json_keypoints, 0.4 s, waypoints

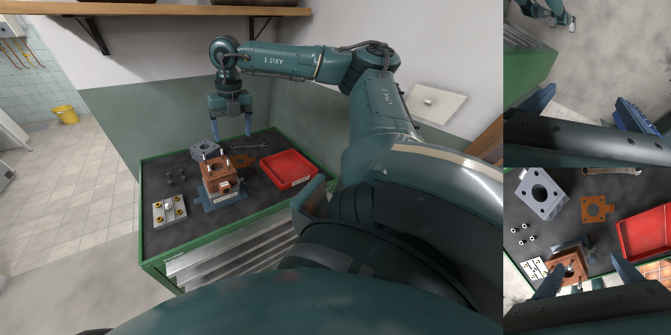R 444 -344 195, 0 0 -100, -43 -90 0, 86. L 351 416 275, 0 0 -100, 0 100 0, 110. Base. Head -46 42. Camera 88 -60 462, 52 -53 -67, -72 -70 0
{"right": {"points": [443.5, -343.5, 314.6, 467.0, -296.0, 194.6, 421.0, -391.5, 194.6]}, "left": {"points": [351.2, 415.6, 394.7, 351.2, 480.6, 274.7, 351.2, 350.6, 274.7]}, "base": [0.0, 0.0, 0.000], "head": [-0.800, 0.730]}

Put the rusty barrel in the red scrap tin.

{"right": {"points": [428.0, -268.3, 309.7, 450.6, -207.6, 189.7, 405.5, -329.0, 189.7]}, "left": {"points": [351.2, 415.6, 394.6, 351.2, 480.6, 274.6, 351.2, 350.6, 274.6]}, "base": [-0.2, -0.1, 0.000], "head": [-0.798, 0.730]}
